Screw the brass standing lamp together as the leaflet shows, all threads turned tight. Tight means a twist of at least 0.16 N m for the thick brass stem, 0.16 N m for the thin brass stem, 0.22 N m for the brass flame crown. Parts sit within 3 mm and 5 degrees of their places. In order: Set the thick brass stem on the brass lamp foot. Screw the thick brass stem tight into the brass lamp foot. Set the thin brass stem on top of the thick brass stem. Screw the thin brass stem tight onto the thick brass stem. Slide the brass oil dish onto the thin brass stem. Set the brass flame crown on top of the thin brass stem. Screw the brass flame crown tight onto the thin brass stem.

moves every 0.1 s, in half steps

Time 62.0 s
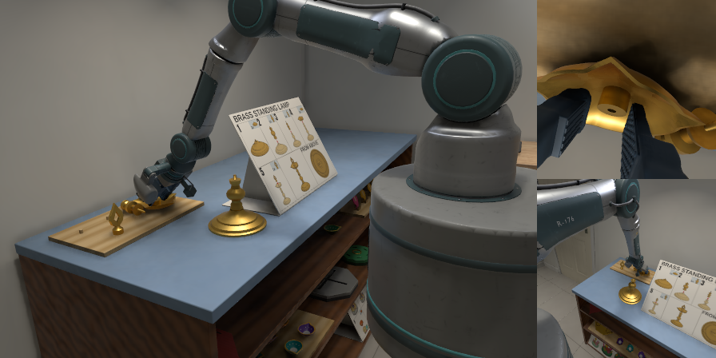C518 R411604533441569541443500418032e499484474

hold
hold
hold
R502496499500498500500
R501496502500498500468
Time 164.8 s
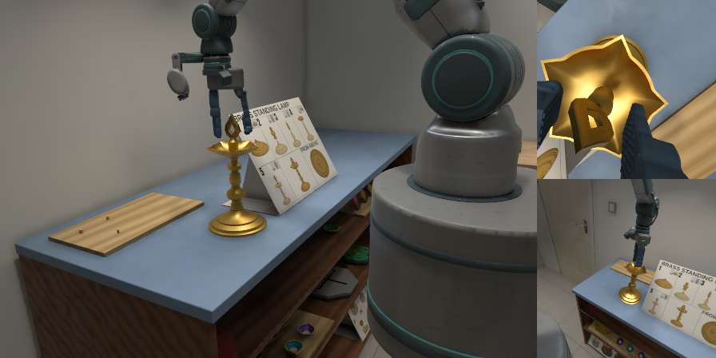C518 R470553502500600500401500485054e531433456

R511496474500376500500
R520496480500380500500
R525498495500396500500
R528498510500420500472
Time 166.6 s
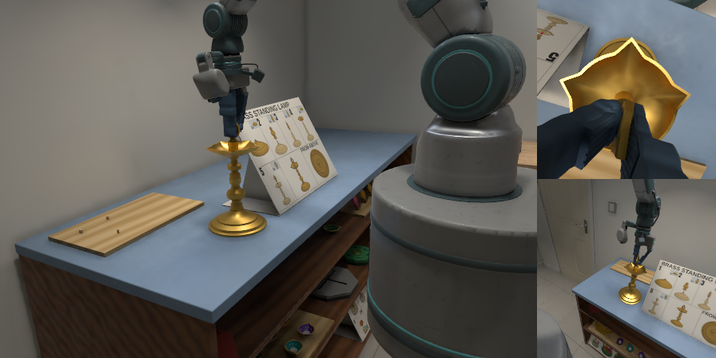C518 R476553502500600500452500412007e535431455

R501498497500518500500
R499498498500552500500
R500498500501586502500
R498498501501606502500
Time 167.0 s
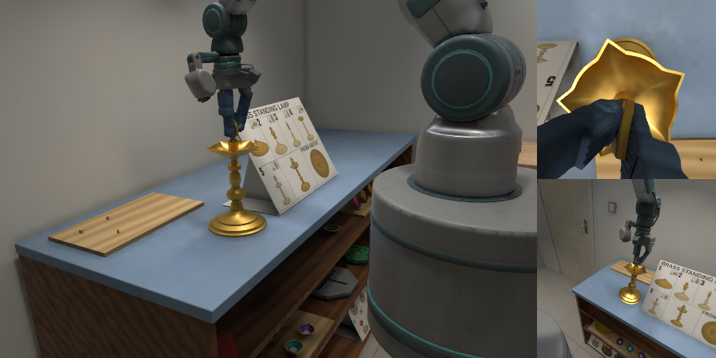C518 R476553502500600500420500439006e534431455

R499498501499612501500
R499498502499614502500
R501498503499616502500
R502498502500618502500
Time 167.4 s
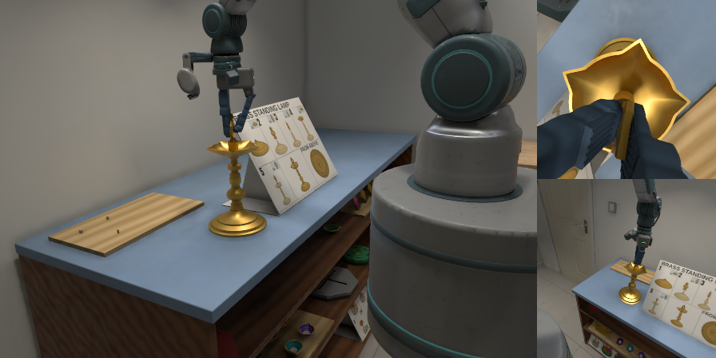C518 R476553503500600500401500517006e534431455

R502498502500618502500
R502498501501616502500
R503498501499606503500
R503498500498588501500
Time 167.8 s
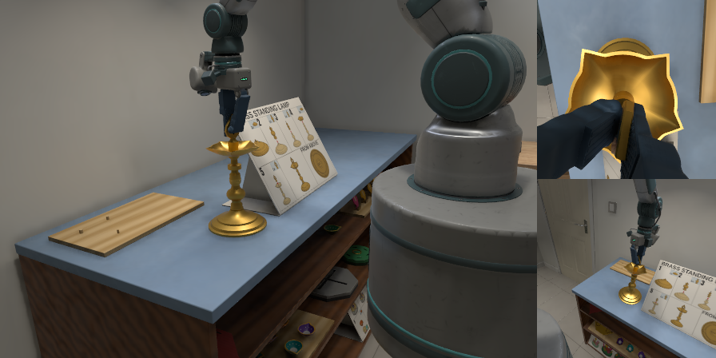C518 R476553504500600500436500576006e534431455

R503498500499570502500
R503498499499556502500
R503498499499548502500
R503498499499544502500
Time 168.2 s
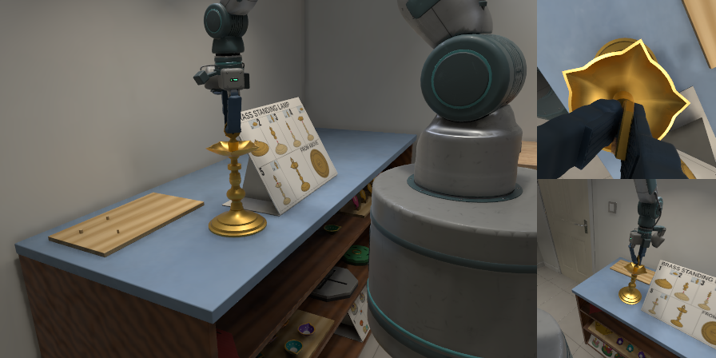C518 R476553504500600500477500597006e534431456

R502498499499544502500
R502498498500544502500
R502498498500536502500
hold
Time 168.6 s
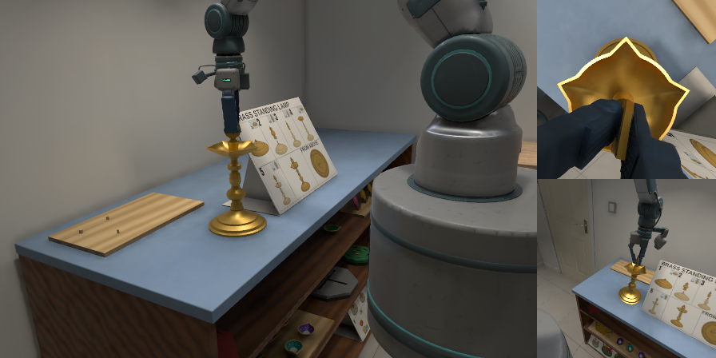C518 R477553504500600500503500600006e535431456

hold
R500498498500502502500
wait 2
R502498498500512502500
R502498498500520502500
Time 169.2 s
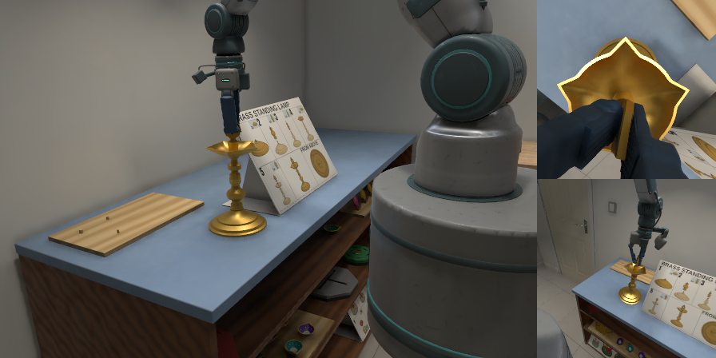C518 R477553504500600500508500600006e535431456

R502498498500518502500
hold
hold
R502498498500512502500
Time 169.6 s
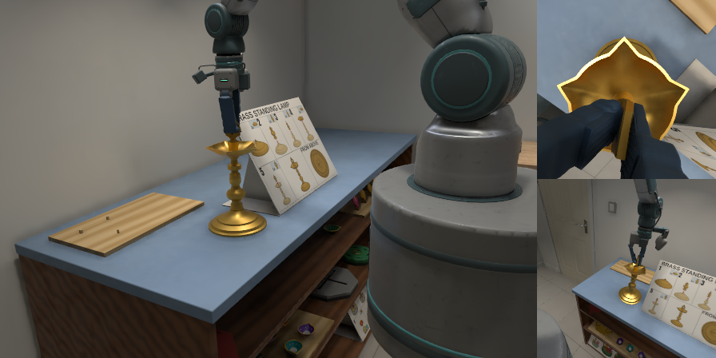C518 R477553504500600500514500599006e535431455

R502498498500520502500
R502498498500516502500
R502498498500508502500
hold
hold
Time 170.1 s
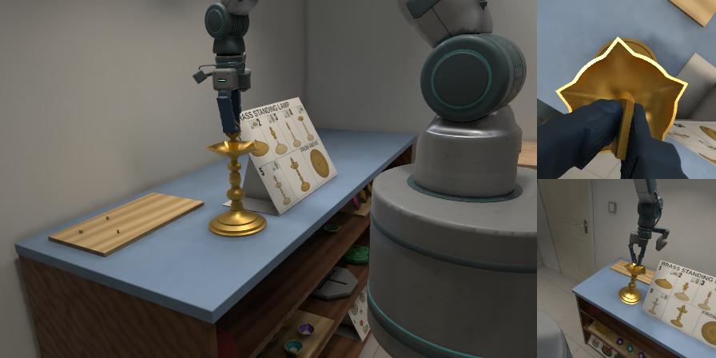C518 R477553504500600500521500598006e535431455

R502498498500504502517
hold
R502498498500506502500
R501494498
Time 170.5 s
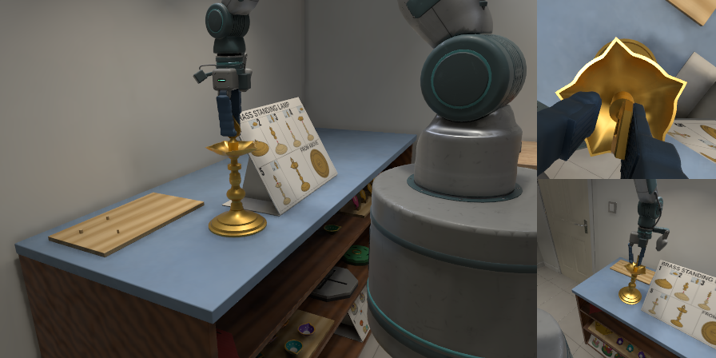C518 R477553504500600500523500597024e535431455

R502474501500502500500
R503448503500496500500
R506430500503480503500
R511430495505462505506
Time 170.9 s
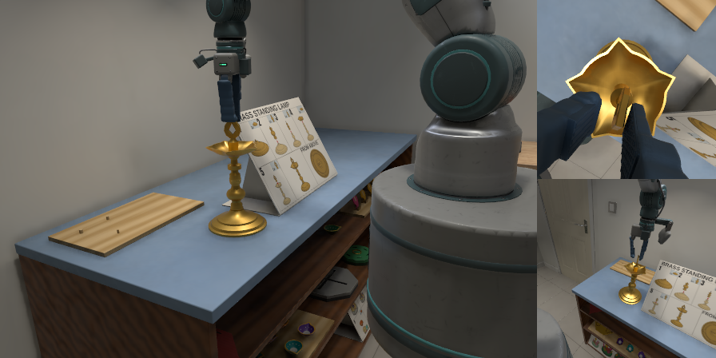C518 R477543504498600501515499599024e539428453

R509448492512434508500
R503468494517412510511
R500482492522400509500
R502484492527400508505
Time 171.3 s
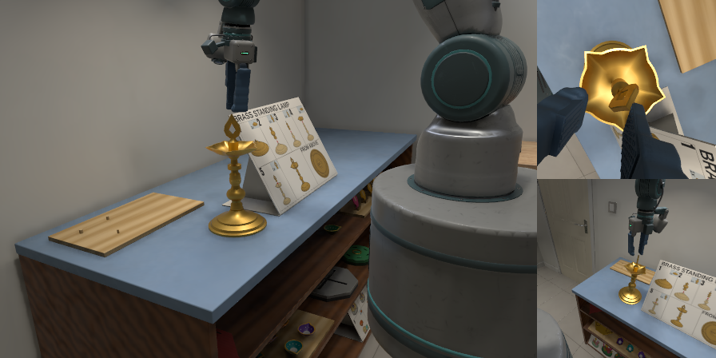C518 R478537503489599509456486589039e546423446

R505482489529400504500
R509482487532400502504
R510482487534400500500
R510484486537402497505
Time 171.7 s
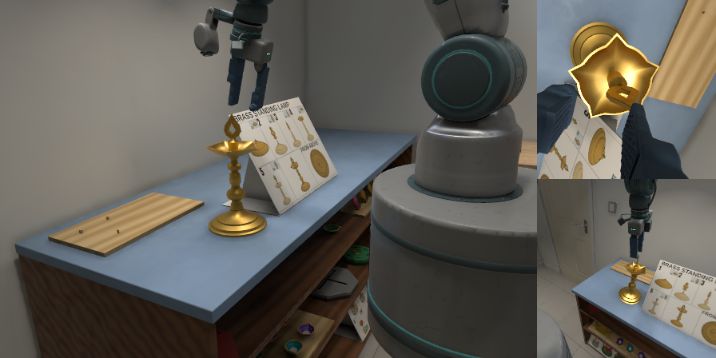C518 R479534501476595520410471533048e553419439

R511484486539404494500
R513486485543404491505
R515486485545406489500
R516486486548410487506
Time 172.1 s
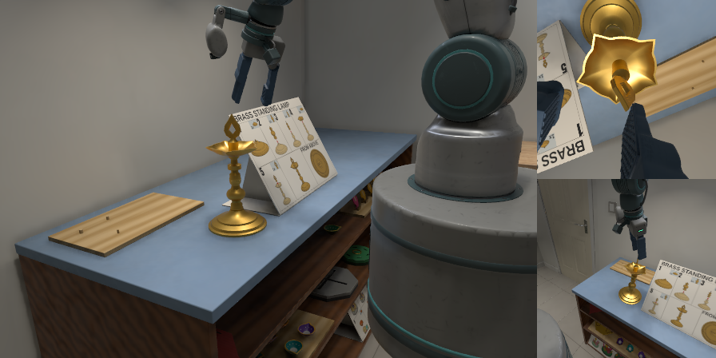C518 R482532498466589529410478461058e561416433

R516484486551416489500
R518482486552426494508
R520478485544454504500
R521476487533482515500
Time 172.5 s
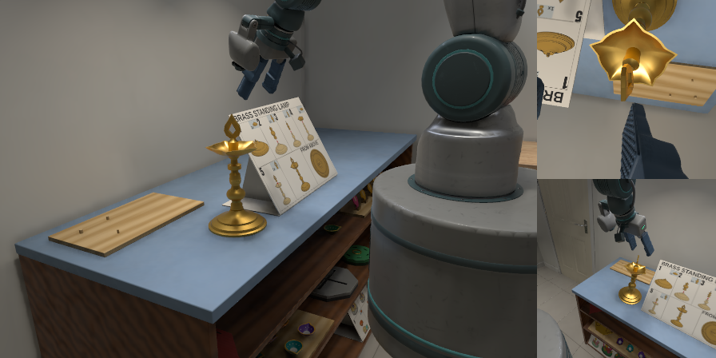C518 R485528495452578539436499424068e569414426

R518480490522496518500
R513486494513500512500
R507492496505500506500
R502496499503500503503
